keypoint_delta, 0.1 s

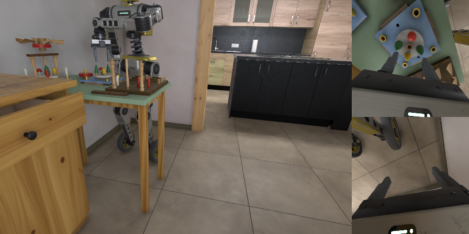R -505 563 1857, 7 100 4, -91 5 41, 110. L -460 112 1260, 0 100 0, 85 0 53, 62. Base. Camera 1032, 1 36 93, 100 -4 0

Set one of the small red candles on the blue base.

R500500500 L532498474502500496498500502 B500500500
